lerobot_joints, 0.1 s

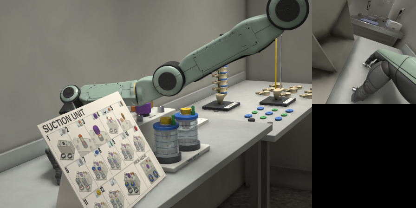R joints -7 55 31 41 -89 -64, 699 223 16, -34 8 -94, 24 97 0, 76, tips 20 -9 148, 20 120 149, 8 52 78, -13 50 70. Torso joints 579. Base. Camera -106 1564 568, 35 -91 -22, -93 -35 -4
{"j1.pos": -6.7, "j2.pos": 54.5, "j3.pos": 30.9, "j4.pos": 41.2, "j5.pos": -89.3, "j6.pos": -64.4, "grip.pos": 66, "thumb_x.pos": 20.1, "thumb_y.pos": -8.8, "thumb_z.pos": 148.5, "index_x.pos": 20.0, "index_y.pos": 120.2, "index_z.pos": 149.4, "middle_x.pos": 7.9, "middle_y.pos": 52.0, "middle_z.pos": 78.3, "ring_x.pos": -13.3, "ring_y.pos": 49.8, "ring_z.pos": 70.2, "t1.pos": 579.2, "forward.pos": 0.0, "left.pos": 0.0, "turn_left.pos": 0.0}

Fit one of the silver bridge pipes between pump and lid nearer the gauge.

{"j1.pos": -6.7, "j2.pos": 53.9, "j3.pos": 32.9, "j4.pos": 41.1, "j5.pos": -90.4, "j6.pos": -63.5, "grip.pos": 53, "thumb_x.pos": 20.0, "thumb_y.pos": 12.2, "thumb_z.pos": 151.4, "index_x.pos": 20.6, "index_y.pos": 99.2, "index_z.pos": 152.4, "middle_x.pos": 7.9, "middle_y.pos": 53.1, "middle_z.pos": 76.1, "ring_x.pos": -13.2, "ring_y.pos": 50.3, "ring_z.pos": 68.5, "t1.pos": 579.1, "forward.pos": 0.1, "left.pos": 0.0, "turn_left.pos": 0.0}
